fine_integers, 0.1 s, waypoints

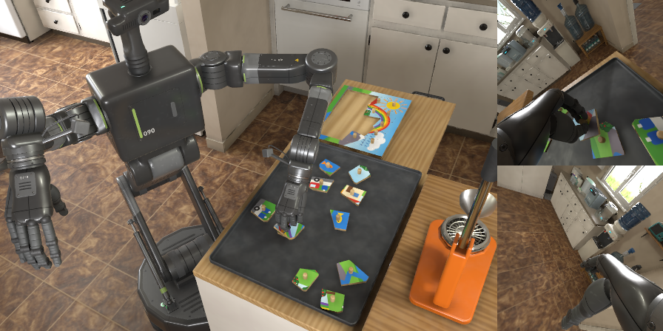R 531 -350 460, 0 0 -100, 92 -39 0, 96, tips 15 -12 123, 21 106 124, 4 106 125, -13 107 122, -28 104 102. L 475 177 75, 0 0 -100, -56 83 0, 5, tips 15 -36 125, 24 -55 125, 7 -56 126, -10 -41 60, -21 -40 54. Base. Camera 1195 -278 1102, -66 32 -68, 51 86 -8
53067,-35005,45972,-26156,-17363,25,9600,1495,-1203,12306,2111,10564,12424,395,10632,12533,-1254,10667,12163,-2814,10435,10223,47548,17678,7519,-9148,30007,3,487,1547,-3581,12455,2397,-5505,12522,657,-5632,12560,-983,-4065,6019,-2142,-4036,5409,0,0,0

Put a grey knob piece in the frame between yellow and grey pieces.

53071,-34986,45960,-26073,-17554,34,9600,1492,-1200,12307,2112,10562,12425,393,10631,12533,-1256,10666,12164,-2816,10434,10224,42979,26515,7487,-13053,28627,-27,0,1590,-4278,12284,2297,-5205,12422,648,-5216,12392,-983,-4165,5819,-2105,-4047,5375,-23,10,0
